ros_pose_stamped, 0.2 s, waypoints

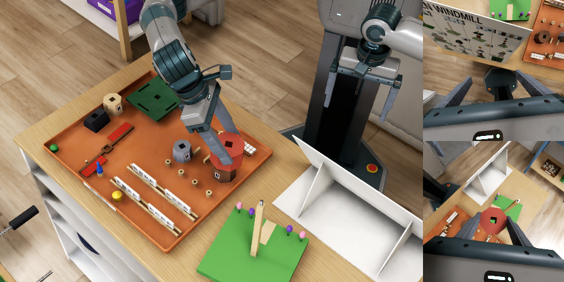R 707 -194 1128, -7 46 -88, 99 16 1, 72. L 457 50 1103, 0 0 -100, 0 -100 0, 128. Base. Camera 1427 37 2042, -60 -23 -77, -36 93 1
right_pose: {position: {x: 0.7068, y: -0.1937, z: 1.1276}, orientation: {x: -0.628, y: -0.740, z: -0.159, w: 0.180}}
right_gripper: {position: 0.0725}
left_pose: {position: {x: 0.4571, y: 0.0502, z: 1.1032}, orientation: {x: -1.000, y: 0.000, z: 0.001, w: 0.001}}
left_gripper: {position: 0.1280}
base: {forward: 0.0000, left: 0.0000, turn_left: 0.000}

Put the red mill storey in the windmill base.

right_pose: {position: {x: 0.7460, y: -0.1402, z: 1.1602}, orientation: {x: -0.693, y: -0.672, z: -0.189, w: 0.181}}
right_gripper: {position: 0.0625}
left_pose: {position: {x: 0.4568, y: 0.0505, z: 1.1034}, orientation: {x: -1.000, y: 0.000, z: 0.000, w: 0.001}}
base: {forward: 0.0001, left: 0.0000, turn_left: 0.000}
